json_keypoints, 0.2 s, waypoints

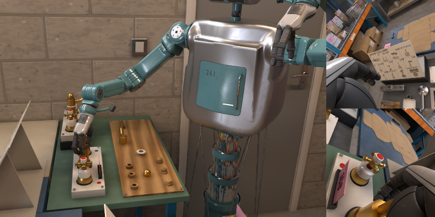R 522 -343 96, -1 0 -100, 95 31 -1, 30, tips 14 23 124, 21 67 125, 4 69 125. L 401 319 530, 0 0 -100, -100 0 0, 96, tips 15 12 123, 21 -106 124, 4 -106 125. Base. Camera 1289 598 696, -75 -56 -34, -61 79 3
{"right": {"points": [522.8, -342.5, 216.4, 498.3, -350.4, 96.6, 545.6, -335.0, 96.3], "thumb": [14.1, 23.5, 124.3], "index": [21.1, 67.2, 125.2], "middle": [4.0, 69.3, 124.8]}, "left": {"points": [401.0, 318.9, 650.3, 342.6, 318.8, 530.5, 458.6, 318.8, 530.1], "thumb": [15.2, 12.0, 123.1], "index": [21.2, -105.7, 124.2], "middle": [4.1, -106.2, 125.3]}, "base": [0.0, 0.0, 0.000]}

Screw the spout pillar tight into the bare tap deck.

{"right": {"points": [523.7, -343.9, 215.4, 505.5, -341.1, 95.6, 540.2, -346.3, 95.3], "thumb": [17.3, 51.6, 115.2], "index": [20.1, 49.1, 120.1], "middle": [4.8, 60.8, 121.9]}, "left": {"points": [401.4, 318.5, 650.2, 343.0, 318.4, 530.4, 459.0, 318.4, 530.1]}, "base": [-0.1, 0.0, 0.000]}
